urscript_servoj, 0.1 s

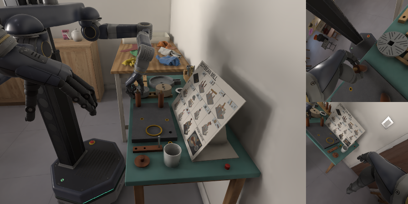R joints 75 89 -42 61 94 -107 -45, 440 -510 1094, 0 0 -100, 82 57 0, 96, tips 15 -12 123, 21 106 124, 4 106 125, -13 107 122, -28 104 102. L joints 17 87 -98 85 108 -89 -110, 401 46 839, 27 2 -96, 96 5 27, 27, tips 21 -27 124, 22 -70 125, 4 -68 125, -10 -43 56, -22 -42 51. Torso joints 504. Base. Camera 707 -766 1301, -23 83 -51, 97 26 -1
servoj([1.3138, 1.5510, -0.7319, 1.0639, 1.6335, -1.8593, -0.7776]) # right
rq_move(0) # right
set_thumb([0.015, -0.012, 0.123]) # right
set_index([0.021, 0.106, 0.124]) # right
set_middle([0.004, 0.106, 0.125]) # right
set_ring([-0.013, 0.107, 0.122]) # right
set_little([-0.028, 0.104, 0.102]) # right
servoj([0.3022, 1.5234, -1.7132, 1.4847, 1.8852, -1.5478, -1.9263]) # left
rq_move(184) # left
set_thumb([0.021, -0.027, 0.124]) # left
set_index([0.022, -0.070, 0.125]) # left
set_middle([0.004, -0.068, 0.125]) # left
set_ring([-0.010, -0.043, 0.056]) # left
set_little([-0.022, -0.042, 0.051]) # left
set_torso([0.504])
set_base([0.000, 0.000, 0.0000])

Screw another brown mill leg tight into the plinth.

servoj([0.2995, 1.5254, -1.7142, 1.4855, 1.8833, -1.5489, -1.9270]) # left
rq_move(161) # left
set_thumb([0.019, -0.021, 0.124]) # left
set_index([0.022, -0.076, 0.125]) # left
set_middle([0.005, -0.074, 0.125]) # left
set_ring([-0.010, -0.042, 0.058]) # left
set_little([-0.022, -0.041, 0.053]) # left
